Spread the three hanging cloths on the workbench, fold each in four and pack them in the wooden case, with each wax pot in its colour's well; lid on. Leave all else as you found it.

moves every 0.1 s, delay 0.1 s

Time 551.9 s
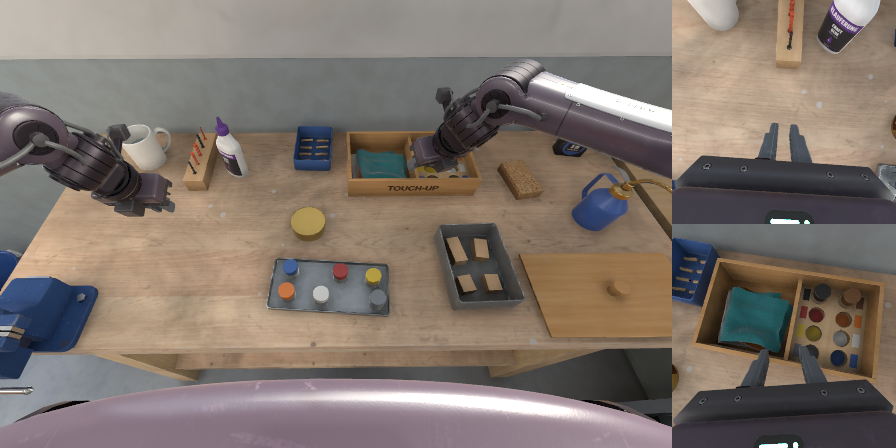C556 R548630377486589543595500531043e608551295 L411629349500594533600500500016e374555262 E500556

R471500462498491500500e501500499
R471500461499491500500
R471501461499491499500
R471502461498491499500
R471502462498491500500
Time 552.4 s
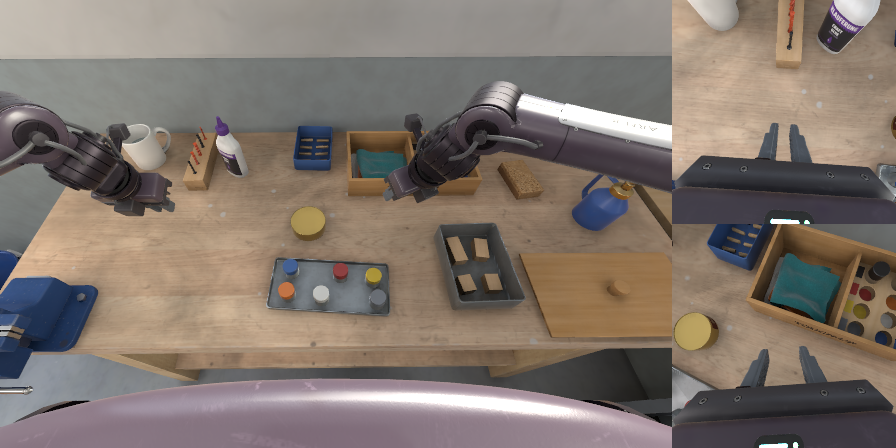C556 R530630355480591537587500549043e609552295 L411629350500594533600500500016e374555263 E500556

R471503462498491500500e492500507
R472505461498491499500e488501509
R471505461499491499500e487501511
R471506462499491499500
R472508462498491499500
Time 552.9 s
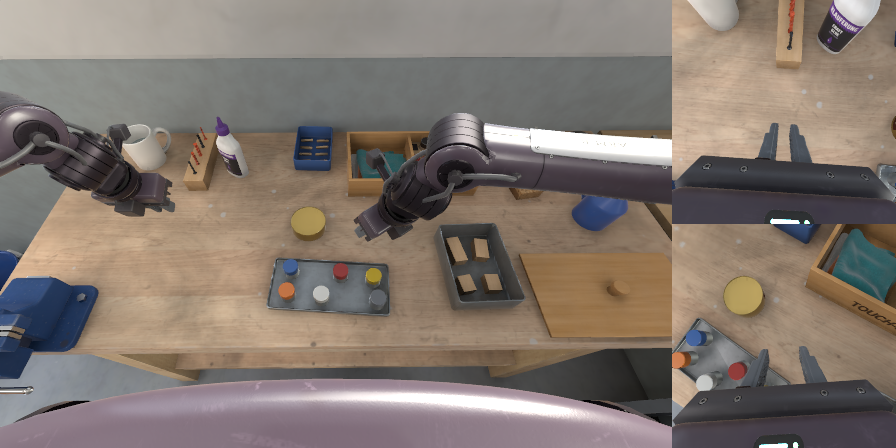C556 R515633336476592531579499562043e603552300 L411629350500594533600500500016e375555263 E500556

R473511463499492500500
R476518467499492500500
R481524473499493499500
R490526485
R498522495e496511501
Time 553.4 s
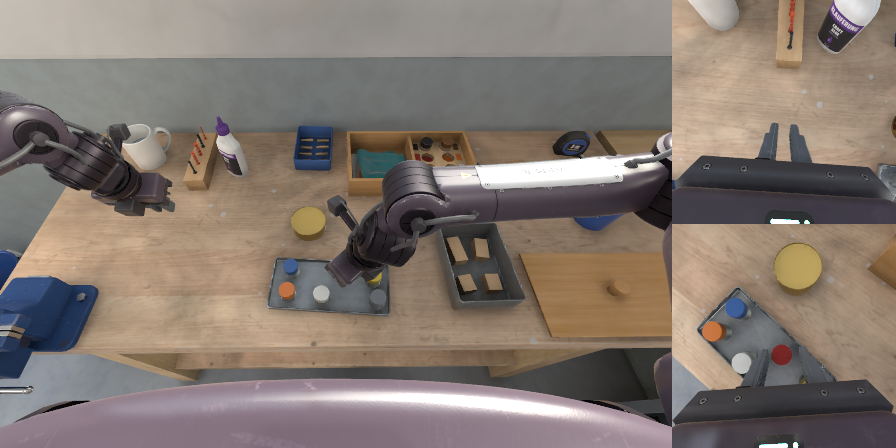C556 R504644321474593527570500571043e594560305 L411629350500594533600500500016e375555263 E500556

R502513498e500504500
hold
hold
R500499499
R500499500500500500484
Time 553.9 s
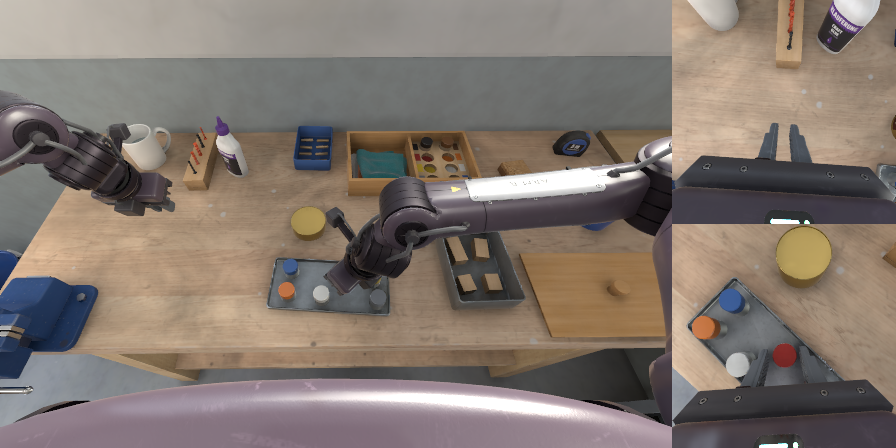C556 R504647321474593527571500571043e594561305 L411629350500594534600500500016e375555263 E500556

hold
hold
hold
hold
hold
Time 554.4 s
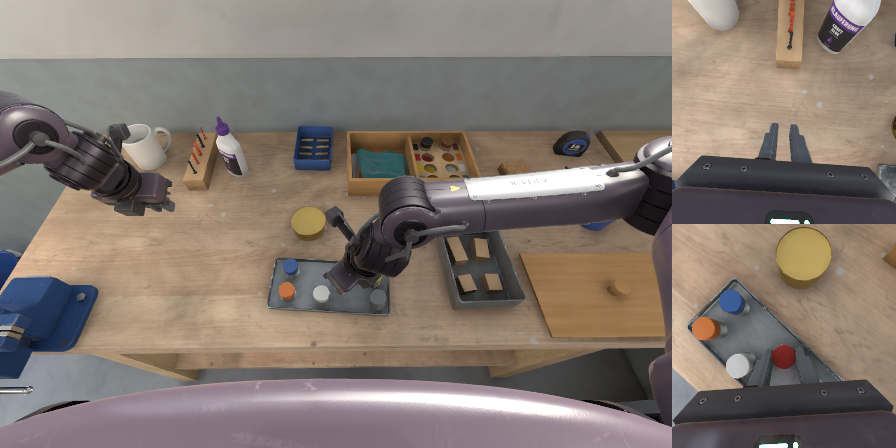C556 R504647321474593527570500571031e594561305 L411629350500594533600500500016e375555263 E500556

R501498499
R501490499500500501495
R502480500500501501500
R507470507500504500500
R513466516500507500500
R519471525500510500500
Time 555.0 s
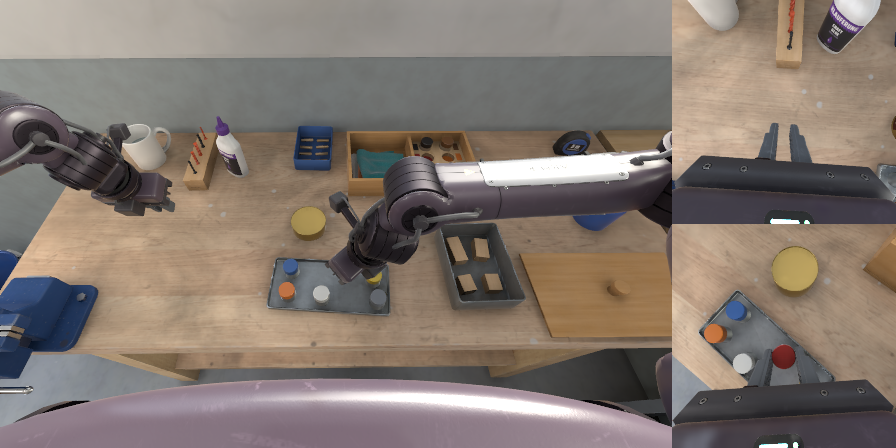C556 R506635324475593528574500567031e597555304 L411629350500594533600500500016e375555263 E500556

R524480531500511500500e511486493
R527487535500511500500e510489494
R527490536500511500500 Le501500503
R527492536500511500500
R527493537501512500500
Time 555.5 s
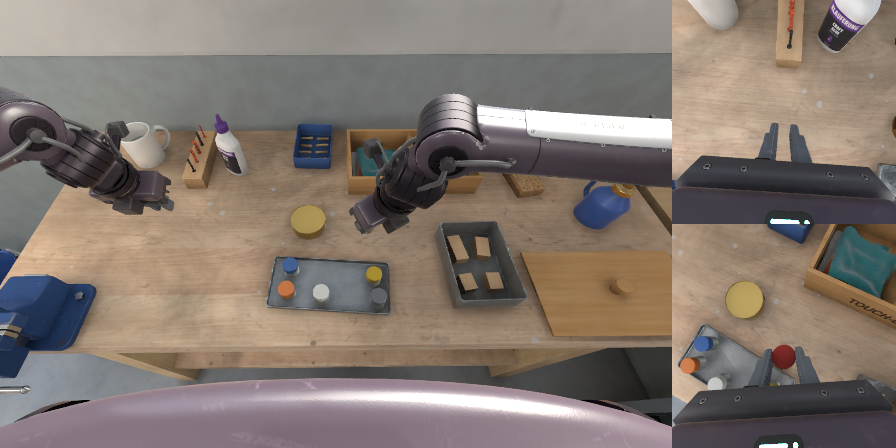C556 R520627344481593532587501549031e602549300 L411629350500594534600500500016e375554263 E500556

R528497535500512499500
R528496536500512500500
R527497537501513500500
R527498536501513500500
R527498536500512500500
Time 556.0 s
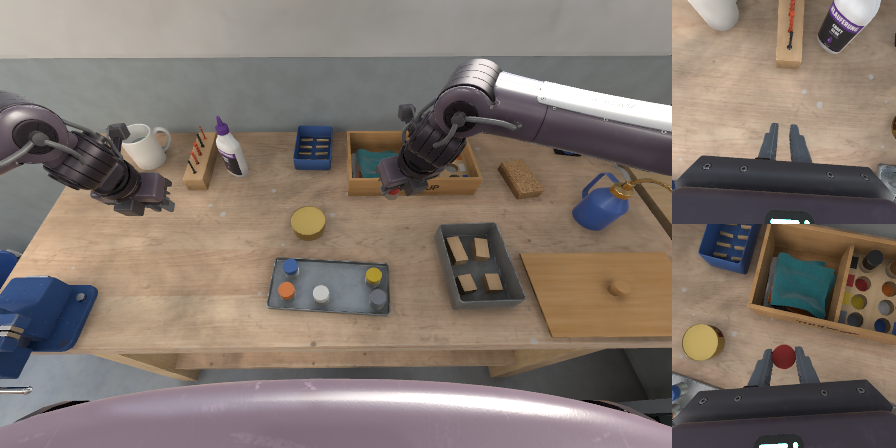C556 R534626365490593536596500527031e603549300 L411629350500594533600500500016e374554263 E500556

R528498536500511500500
R528499535501509500500
R527500535501507500500
R527501536501506500500e487499510
R526502536501506500500e484500511
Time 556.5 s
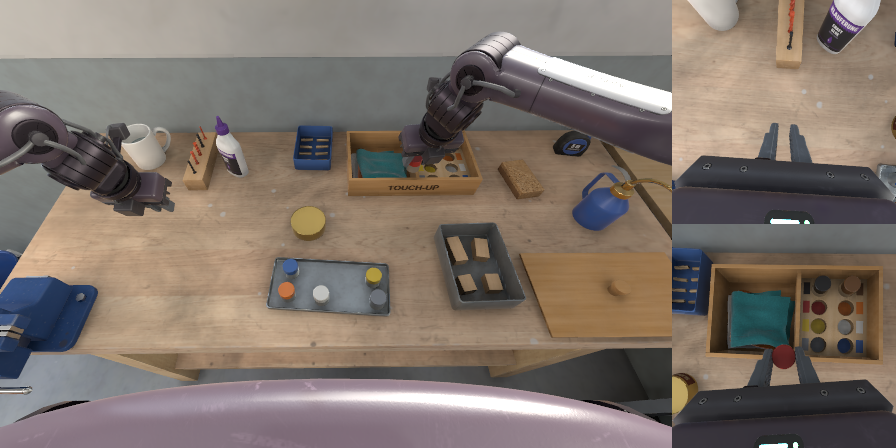C556 R549627385495593537599501511031e599549302 L411629350500594534600500500016e374554262 E500556

R526504535501506500500e481502513
R526508534500506500500
R524513531500505499500
R521520526500504499500
R513523514501502500500
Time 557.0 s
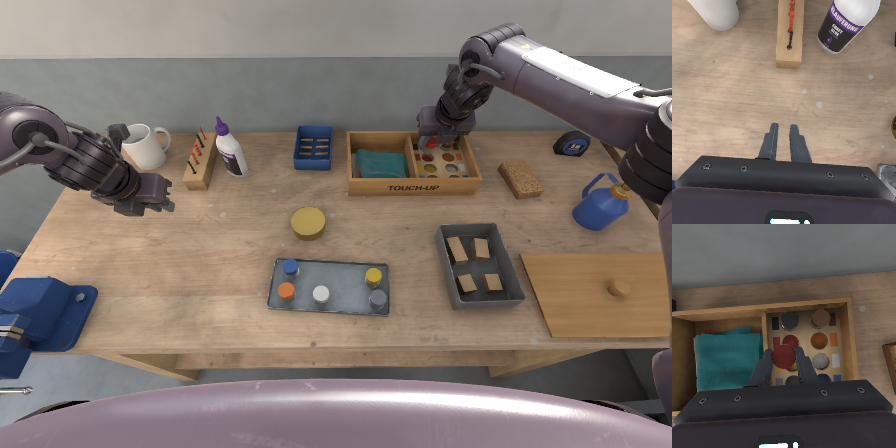C556 R562633404500593537600500501031e586553309 L411629349500594533600500500016e374554262 E500556

R505521503
R501512498
hold
hold
hold
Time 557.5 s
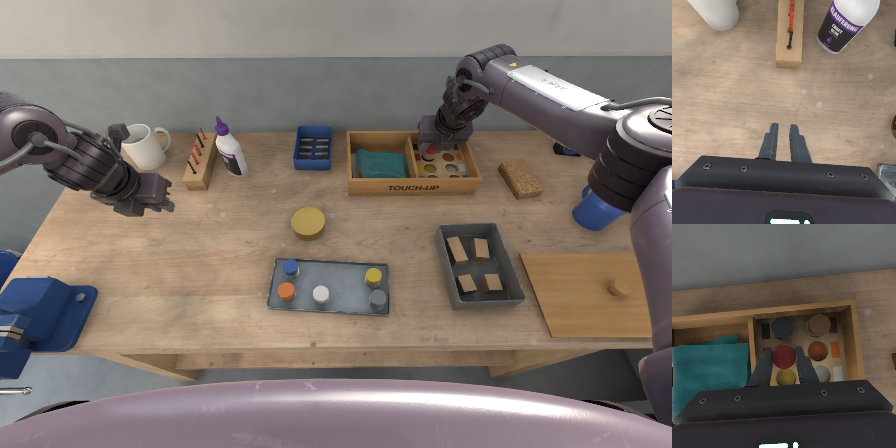C556 R563639405500593538600500501031e585556309 L411629349500594534600500500016e374554262 E500556

R500502498
R500504498
R501506498
R501507497
R501506497
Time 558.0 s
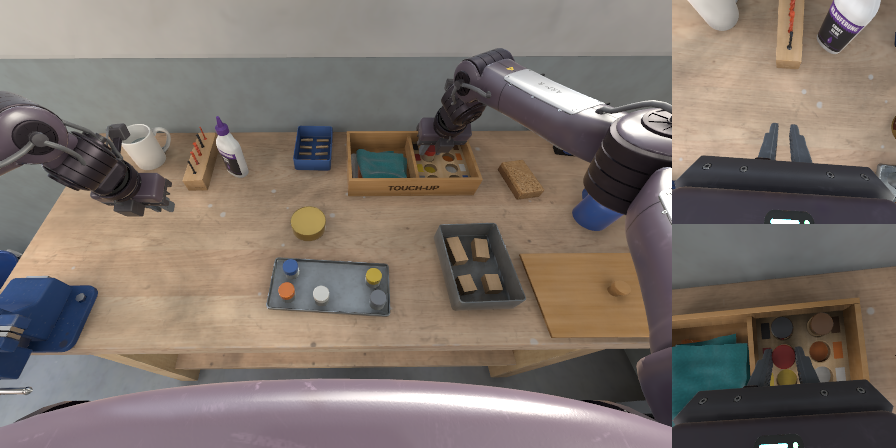C556 R563642405500593538600500501031e584557309 L411629349500594533600500500016e374554262 E500556

R501503498
R501502498
R501501498
R501500498
hold
hold
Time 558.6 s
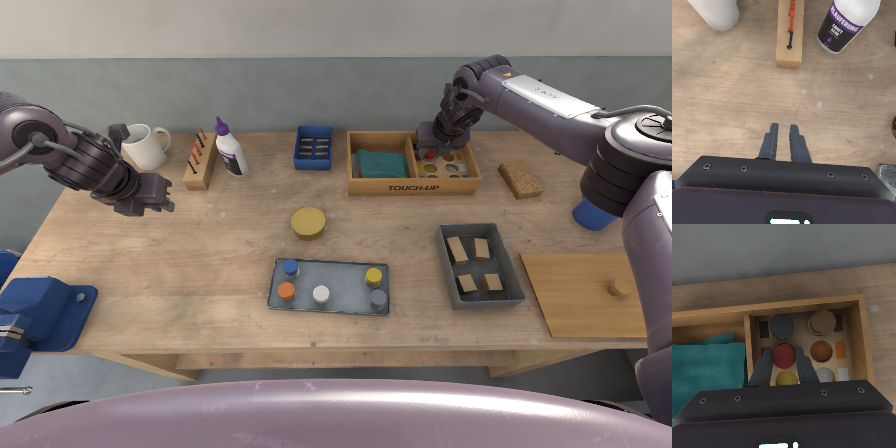C556 R563644405500593538600500501031e584558309 L411629349500594533600500500016e374554262 E500556

R501500498500500500512
hold
hold
hold
hold
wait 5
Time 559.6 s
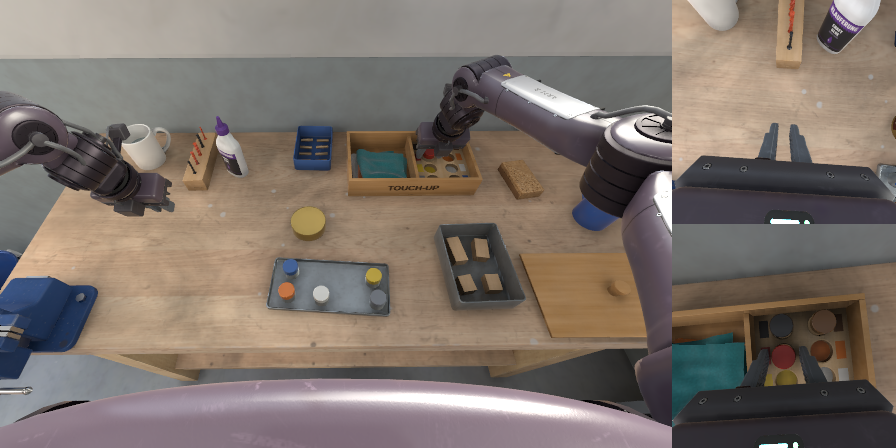C556 R563644405500593538600500501043e584558309 L411629349500594533600500500016e374554262 E500556

R501499499
hold
R501499498
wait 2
R501489499
R499479498
R491473489500497500500
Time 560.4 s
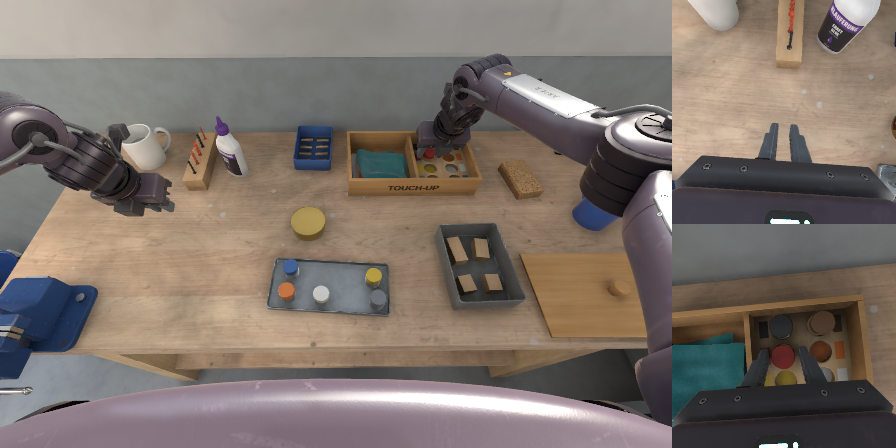C556 R563641405500593538600500501043e585556309 L411629349500594533600500500016e374554262 E500556

R482473478500495500500e516483495
R476478470500494500500
R472487465499493500500
R469494464499492501500
R468498465500491501500
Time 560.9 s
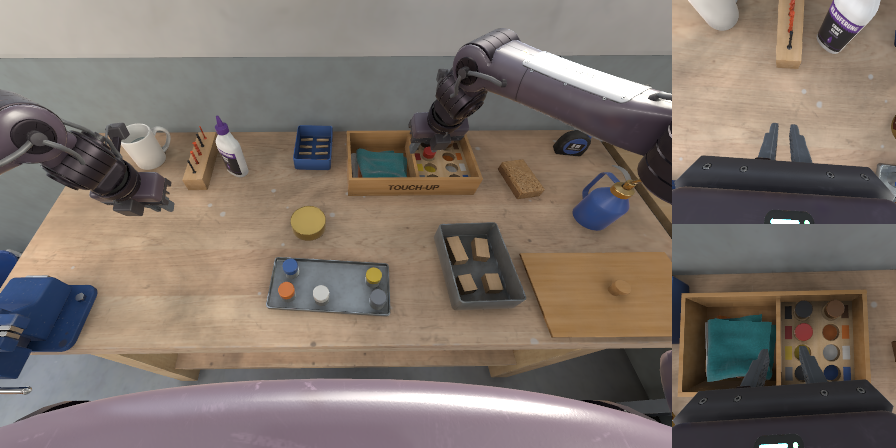C556 R551629392496593537599500512043e595550305 L411629349500594534600500500016e374554262 E500556

R469500464500492500500
R469499464500492500500
R469499464500491500500e501498500
R469499464499491500500
R469499464499492500500
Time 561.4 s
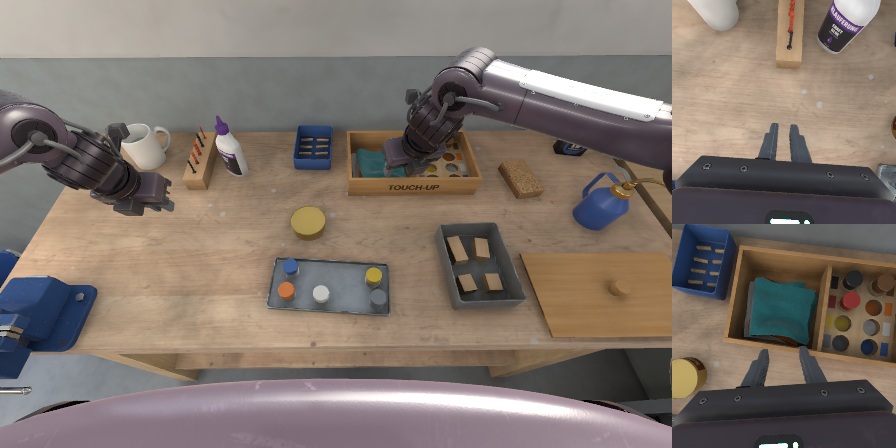C556 R533629372490593536596500528043e598550303 L411629349500594533600500500016e374554262 E500556

R468499465500492501500
R468500465500492501500
R469500464500492500500
R469500464500492500500
R469501464500492500500e486499509
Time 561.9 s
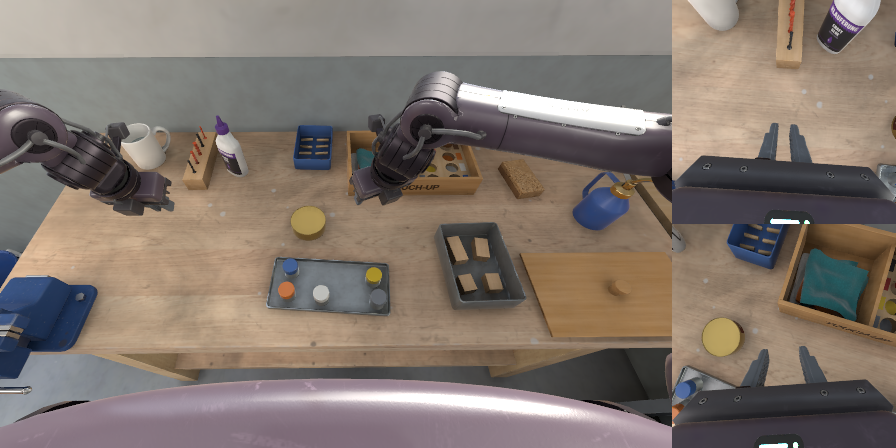C556 R516629353484593534591500542043e594551305 L411629350500594533600500500016e374554263 E500556

R470502464500492500500
R469502465500492500500
R469504464499491500500
R469504465500491500500
R470505465500492500500
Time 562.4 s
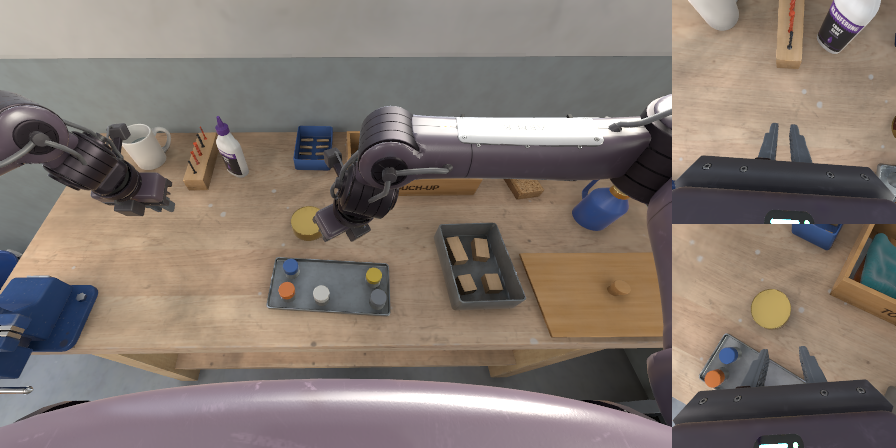C556 R498631334479593531583500556043e584553310 L411629350500594533600500500016e375554263 E500556

R470506464500492500500e472504509
R469507464500492501500e470504507
R470510466500492501500
R474517470500493500500
R480524475500494500500
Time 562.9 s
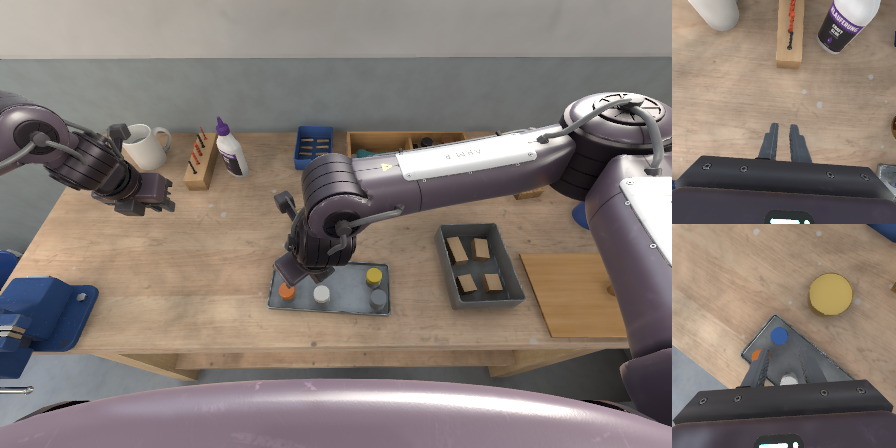C556 R481637315474593528573500568043e567558314 L411629350500594533600500500016e375554263 E500556

R489525485
R498522495
R501513499
hold
R501499499
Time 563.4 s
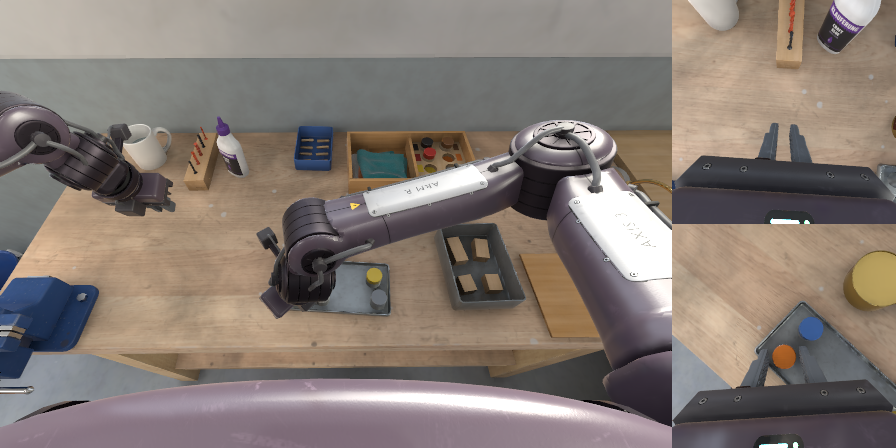C556 R477647310473593527571500571043e564564313 L412629350500594533600500500016e375554263 E500556

hold
hold
hold
R501499500
hold
hold
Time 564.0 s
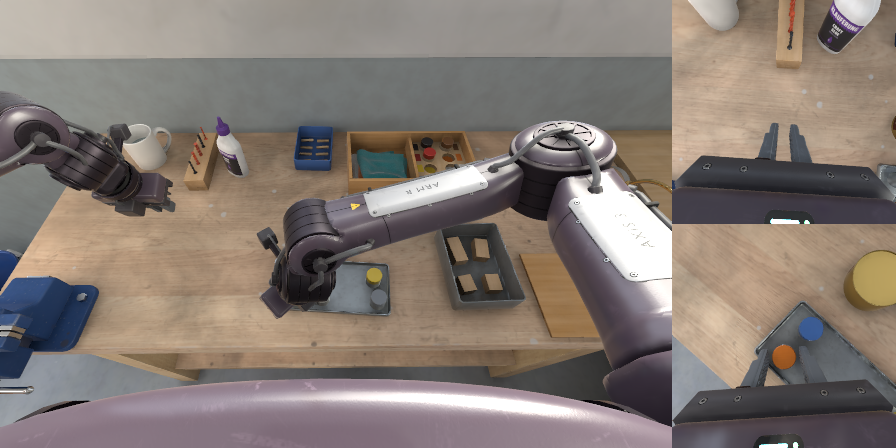C556 R477647310473593527571500571043e564564313 L412629350500594533600500500016e375554263 E500556

hold
R501499499500500500484
hold
hold
hold
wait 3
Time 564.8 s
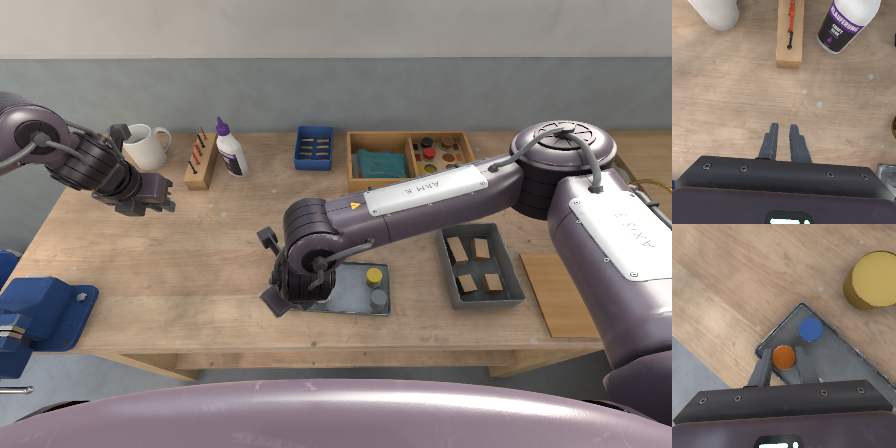C556 R477647311473593526571500571031e564564313 L412629350500594533600500500016e375554263 E500556

hold
R501494499500500500495
R501485499e499490502
R506475504500502500500e504485502
R515468512500505500500e513480501
R523470519500507500500
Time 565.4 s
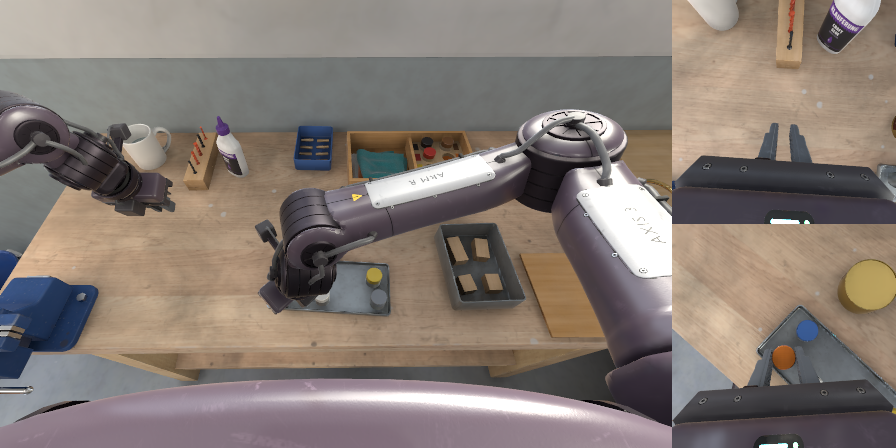C556 R478639312474593527572500569031e567557314 L412629350500594533600500500016e375554263 E500556

R530478526500509500500
R533485530500510500500
R534489530500509500500
R534491530500508500500
R535493531500508500500
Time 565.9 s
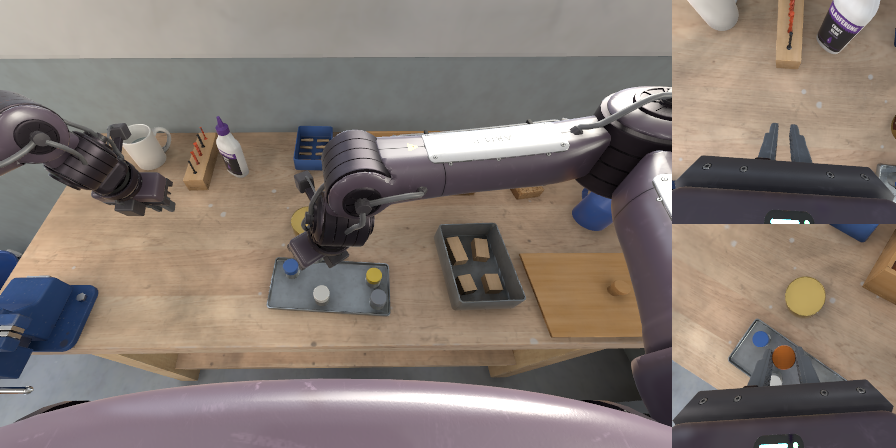C556 R497629329479593531583501555031e584552310 L411629350500594533600500500016e375554263 E500556

R535495531501509500500
R535496531501509500500e523496490
R535497531500508500500e520494490
R535497531500508500500
R535497531500509500500
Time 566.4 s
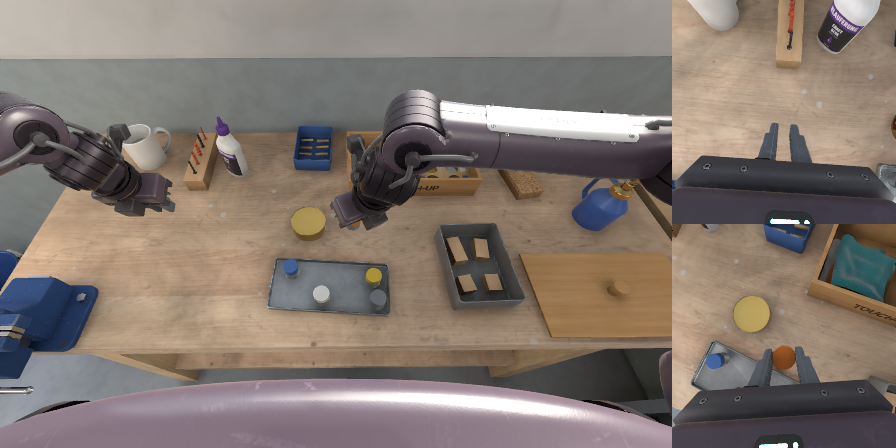C556 R514627345484593534591501542031e596550304 L411629350500594533600500500016e375554263 E500556

R535497531500509500500
R535498531501508500500
R536499531501508499500
R535499530500509500500
R535498530500509500500e503497499
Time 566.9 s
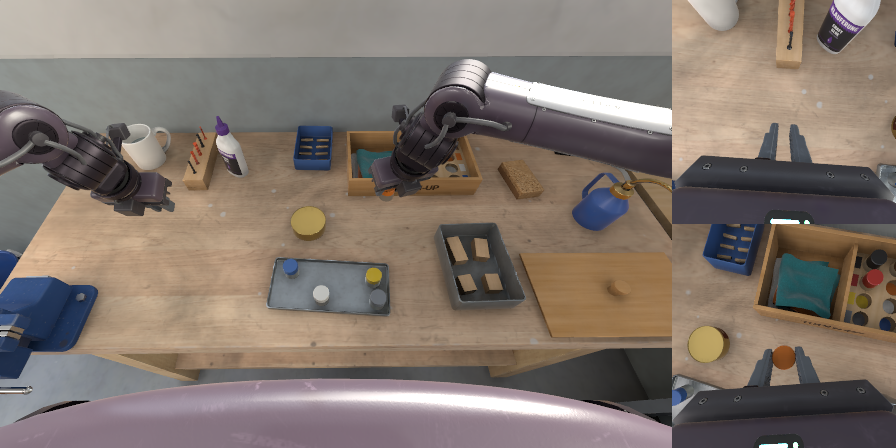C556 R533626363490593536596500527031e602550300 L411629350500594533600500500016e374554263 E500556

R535499531500508500500e501497500
R535499531501507500500e499499501 Le501504502
R535500530501506500500e498500503
R535500530500506500500
R535501531500505500500
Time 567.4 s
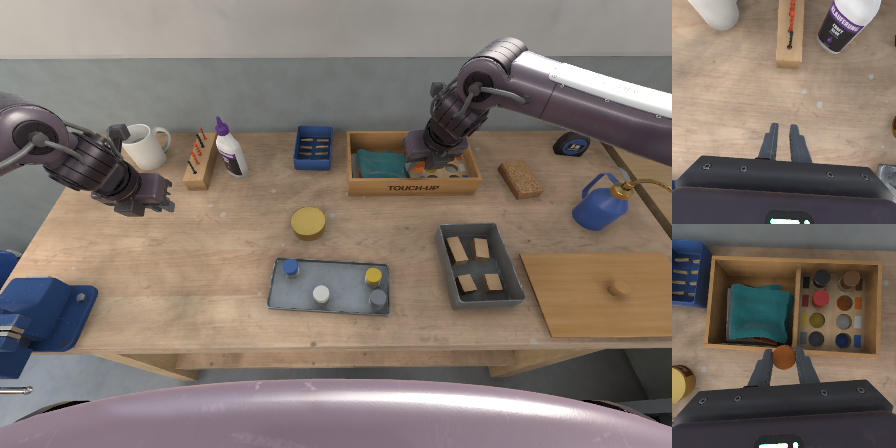C556 R551626381495593537599500513031e602549300 L411629349500594533600500500016e374555262 E500556

R534503530501505500500
R533504530501505500500
R534505530500506500500
R533510529500505500500
R530516526501504499500
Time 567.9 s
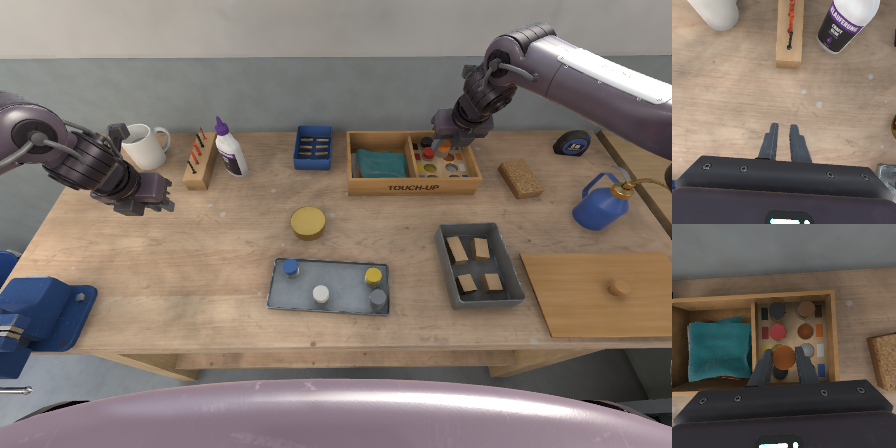C556 R570629399498593537600501503031e595551305 L411629349500594533600500500016e374555262 E500556

R522520518
R511522508
R503517500
R500507497
hold
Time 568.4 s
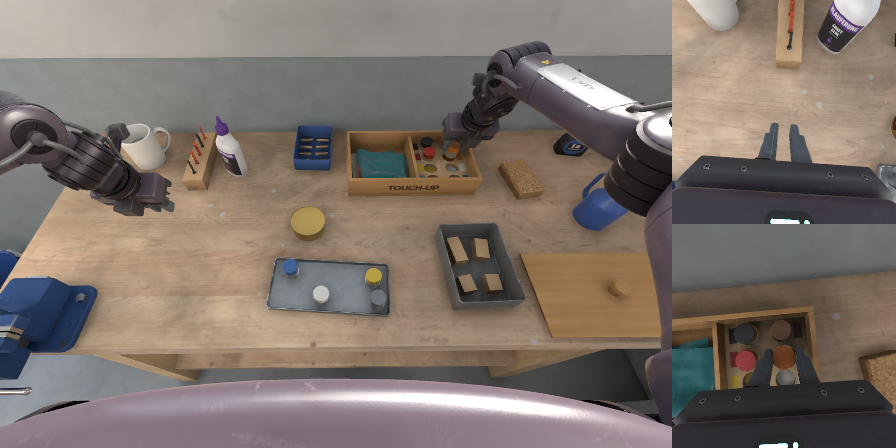C556 R578639406500593538600500501031e589557307 L411629349500594533600500500016e374555262 E500556

hold
hold
hold
hold
R500500497
hold
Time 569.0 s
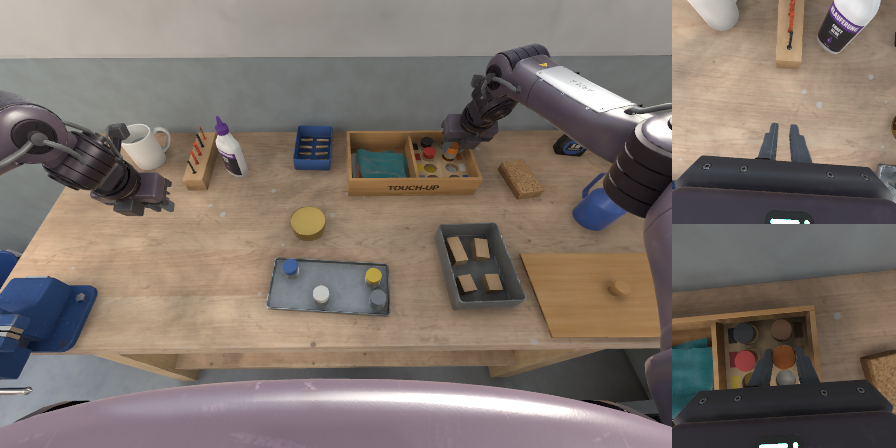C556 R577639406500593538600500501031e589557307 L411629349500594533600500500016e374555262 E500556

hold
hold
R500501497
R500504497500500501500
R500506497
R500506498
